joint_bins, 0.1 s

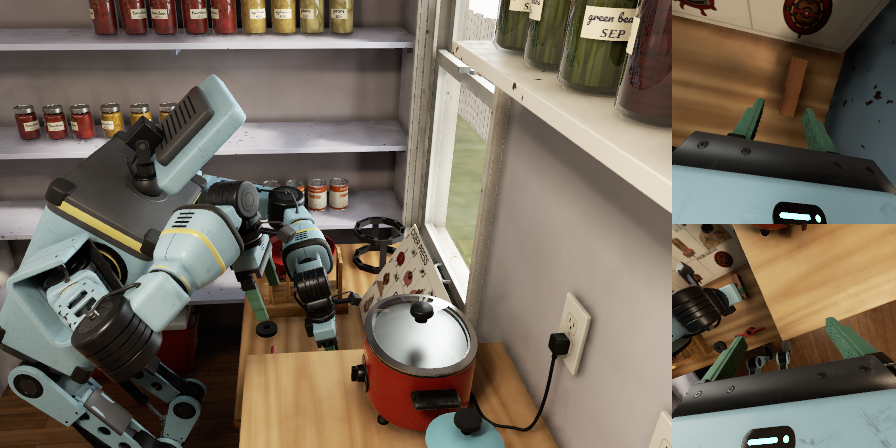R joints 146 53 -81 120 -76 102 -111, 442 -234 370, 26 0 -97, 0 -100 0, 110. L joints 116 0 -97 75 -107 80 85, 560 -58 87, 23 3 -97, 13 -99 0, 54. Torso joints 341. Base. Camera 638 -1146 1004, -6 89 -46, 100 8 1

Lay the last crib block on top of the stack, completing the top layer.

128 128 128 128 128 128 128 255 127 126 128 125 128 127 127 125 128 128 128 128
